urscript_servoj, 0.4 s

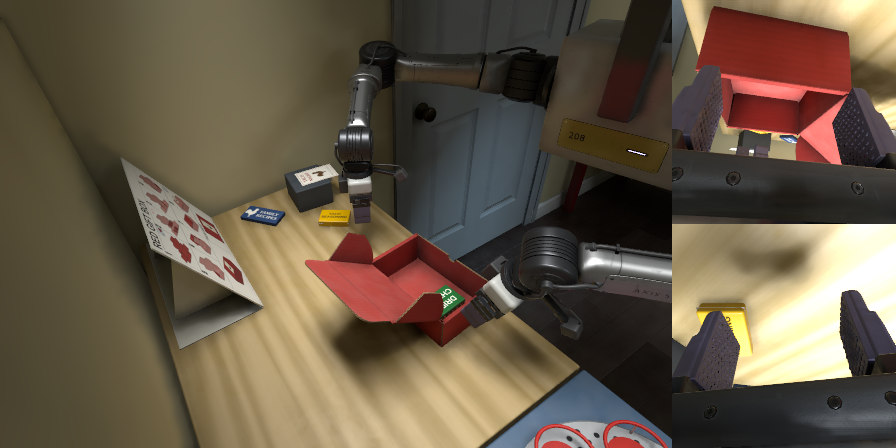R joints 103 63 -113 105 93 -77 80, 497 -369 101, 1 1 -100, 63 77 1, 76. L joints 84 27 -88 89 99 -68 -36, 557 25 116, -4 -43 -90, 100 -9 0, 84. Torso joints 386. Base. Camera 1030 242 694, -47 -63 -62, -75 65 -10
servoj([1.7945, 1.0936, -1.9762, 1.8317, 1.6198, -1.3369, 1.3987]) # right
rq_move(48) # right
servoj([1.4731, 0.4644, -1.5423, 1.5606, 1.7333, -1.1862, -0.6210]) # left
rq_move(27) # left
set_torso([0.386])
set_base([0.000, 0.000, 0.0000])

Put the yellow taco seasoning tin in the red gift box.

servoj([1.7962, 1.2440, -2.0292, 1.7833, 1.5884, -1.3146, 1.3880]) # right
servoj([1.4713, 0.4639, -1.5433, 1.5575, 1.7323, -1.1853, -0.6240]) # left
set_torso([0.387])
